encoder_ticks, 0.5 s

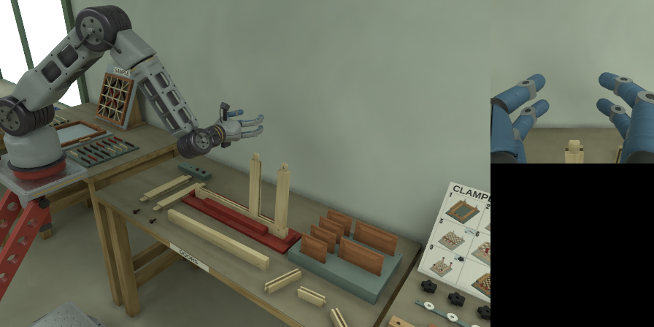R joints 67 47 101 -70 -78 120, 626 -528 452, 100 -1 0, -1 -100 1, 64, tips 19 -40 147, 18 40 146, -18 40 146, -18 -39 147. Torso joints 587. Base. Camera -279 -1216 872, 70 55 -45, 62 -79 1
2816,2578,3200,1248,1162,3408,64,19,-40,147,18,40,146,-18,40,146,-18,-39,147,587,0,0,2048

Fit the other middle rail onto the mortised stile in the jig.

2816,2579,3199,1247,1162,3408,64,19,-40,147,18,40,146,-18,40,146,-18,-40,147,587,-1,-65,2123
